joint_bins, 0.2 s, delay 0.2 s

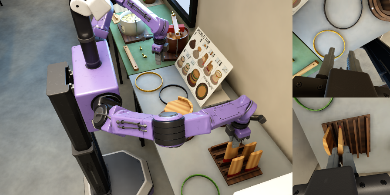R joints 135 46 30 87 -38 -85 -136, 552 -379 195, 1 -9 -100, -3 100 -9, 12. L joints 148 47 45 125 -32 -87 42, 392 177 251, 0 0 -100, -67 -74 0, 30. Torso joints 805. Base. Camera 101 -835 1084, 13 67 -73, 97 -24 -5

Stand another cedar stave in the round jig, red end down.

152 128 118 169 127 138 178 0 128 128 128 128 128 128 128 81 128 128 128 128
